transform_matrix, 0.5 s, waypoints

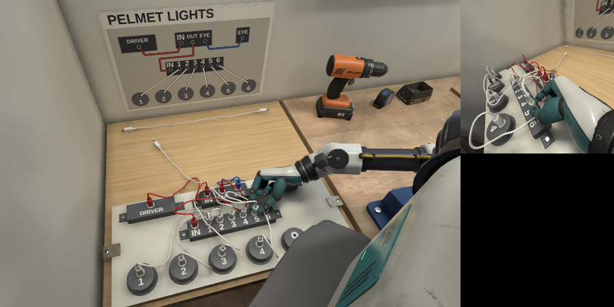R 280 -196 55, -5 77 -64, 99 11 5, 0, tips 17 35 124, 17 56 125, 7 45 63, -10 43 56, -22 42 51. Base. Camera 112 157 677, 40 -54 -74, -78 -63 4
matrix: -0.110 0.992 -0.054 0.280 0.629 0.112 0.769 -0.196 0.770 0.051 -0.636 0.055; gripper: 0.000; thumb: 0.017 0.035 0.124; index: 0.017 0.056 0.125; middle: 0.007 0.045 0.063; ring: -0.010 0.043 0.056; little: -0.022 0.042 0.051
base: 0.000 0.000 0.000

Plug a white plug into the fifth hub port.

matrix: -0.107 0.993 -0.059 0.278 0.633 0.114 0.766 -0.193 0.767 0.044 -0.640 0.057; gripper: 0.010; thumb: 0.016 0.028 0.124; index: 0.015 0.065 0.125; middle: 0.007 0.045 0.065; ring: -0.010 0.042 0.058; little: -0.022 0.041 0.052
